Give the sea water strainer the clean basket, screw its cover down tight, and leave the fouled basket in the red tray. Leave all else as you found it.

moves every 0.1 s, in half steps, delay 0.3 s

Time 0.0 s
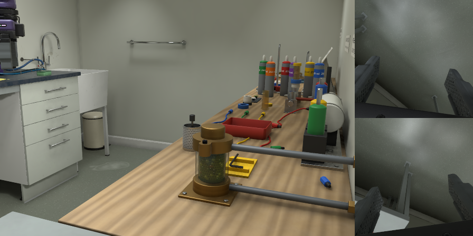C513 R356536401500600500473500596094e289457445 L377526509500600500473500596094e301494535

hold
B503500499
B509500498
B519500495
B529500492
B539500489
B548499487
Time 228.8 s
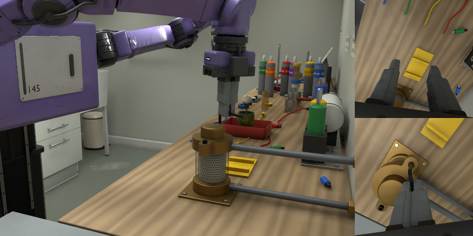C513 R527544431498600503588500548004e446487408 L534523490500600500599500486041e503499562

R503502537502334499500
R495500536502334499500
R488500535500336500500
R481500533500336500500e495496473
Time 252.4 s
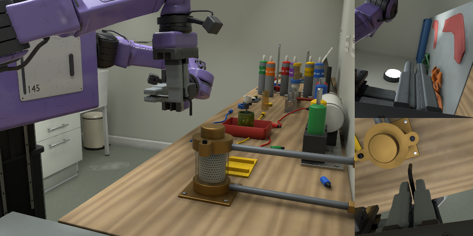C513 R501535423504600498451500413025e434502375 L486533429451500413500600500004e505525560

R498492501 L501500504
R497482500501500502500 L505504509
R496462498501502504500 L510510518502502499500
R491444492502508506540e494462505 L517516528505506496500
R476436476504522507540 L529522539515518490500
R456436456504538505540 L541524550525532480500
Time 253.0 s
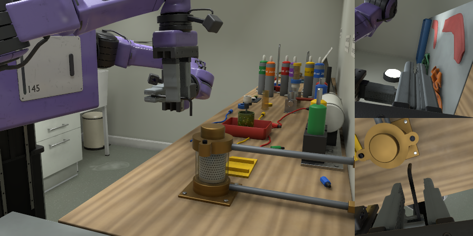C513 R501534423504600498451500413030e434502375 L486533429451500413500600500004e504524561

R431450427504562505528 L555528561539548469500
R410462403503582503500e397452428 L567528571548560458500
R394476385501598502500e375460421 L578530578553568446500
R386484379501606502500e361470422 L585530582552572438500
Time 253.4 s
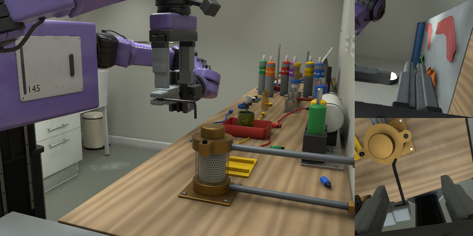C513 R498526420501600499444500417075e432495374 L489536435445506416504600505004e504522562

R389488382501604502500e358476435 L592532584549574431500
R398490392501596502500e369484450 L596536586542574426500
R418492415500576503500e396490466 L600548585535574422500
R440496441500556503500 L604562582528574417500
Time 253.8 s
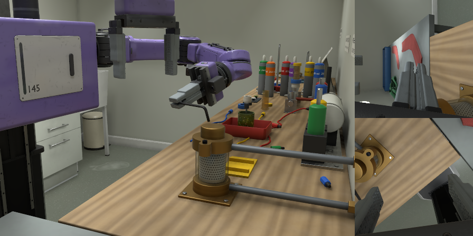C513 R484521405501600500414500450094e415489363 L499540445428539443532592522004e508513555

R464498465 L605578578520572416500
L607592574513572414500e502506493
R495500494498506501500 L607598571504570414500
R499500498 L605602565499570416500
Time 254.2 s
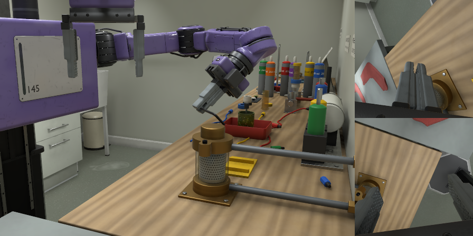C513 R471519391500600500400500491094e397487356 L514547458435574480571568518004e511505544

L594598556494562426500
L579594542490554437500
L556586528490540455500
L536578517492526470500e491542529
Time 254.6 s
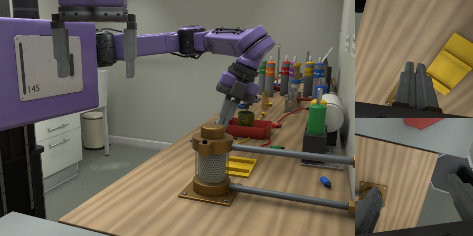C513 R469519388500600500400500498094e395486355 L529561469470595501595530490004e511507544

L518564508e493536519
L508548503
L503530500
L500518500
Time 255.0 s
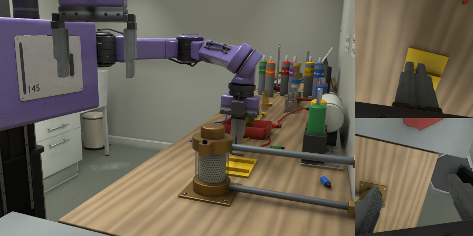C513 R469519388500600500400500499094e395486355 L540575474497600501594503467004e509513551

hold
hold
hold
hold
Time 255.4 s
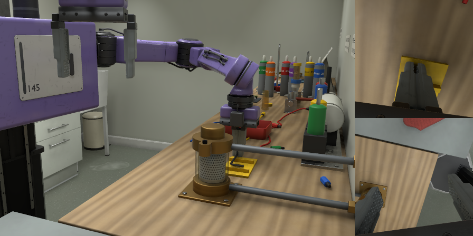C513 R469519388500600500400499498094e395486355 L541581475500600500593500465004e509516552

L500500500500500500526
hold
hold
hold
L500494500
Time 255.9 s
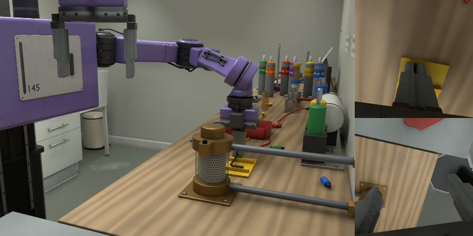C513 R469519388500600500400500498094e395486355 L541581474500600500593500465013e509517552

L500488500
L498472501
L494452502
L485428507500500500540
L471406512500500500540
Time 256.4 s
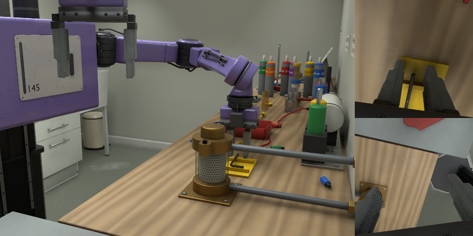C513 R469519388500600500400500498094e395486355 L541581474500600500593500464030e509516552

L450390519500500500540e486460533
L429378528501500502540
L413370534501500502540
L402366540501500502540
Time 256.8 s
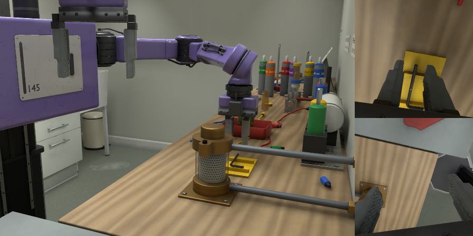C513 R469519388499600500400499498094e395486355 L539572475501600500593499464030e508512554

L402370540501500502531
L407382539
L423402533e477466531
L440426526
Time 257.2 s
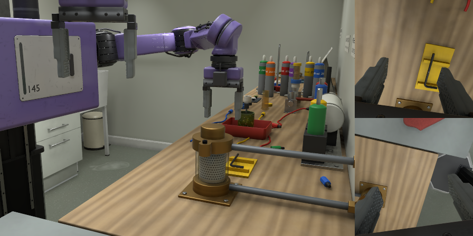C513 R469519388499600500400499499094e395486355 L528553479501600500594499465072e505505560

L461452516
L478474508
hold
hold
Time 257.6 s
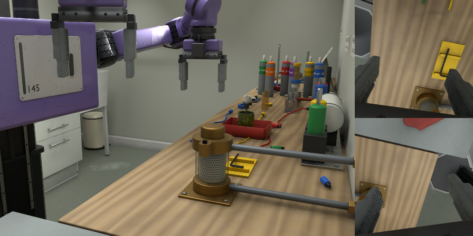C513 R468519388500600500400500498094e395486355 L515537485501600500594499465094e501499566

hold
hold
hold
hold
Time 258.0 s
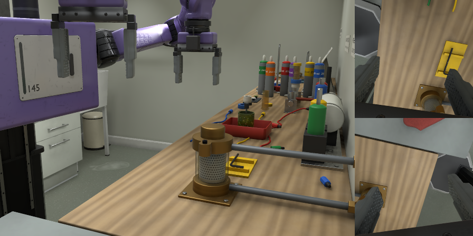C513 R469519388500600500400500498094e395486355 L513534486500600500594500465094e500498567

hold
hold
hold
hold
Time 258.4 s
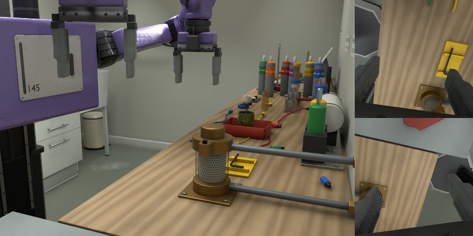C513 R469519388500600500400500498094e395486355 L513534486500600500594500465094e500498567

hold
hold
hold
hold
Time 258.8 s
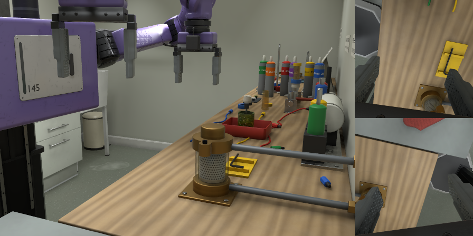C513 R469519388500600500400500498094e395486355 L513534486500600500594500465094e500498567

done
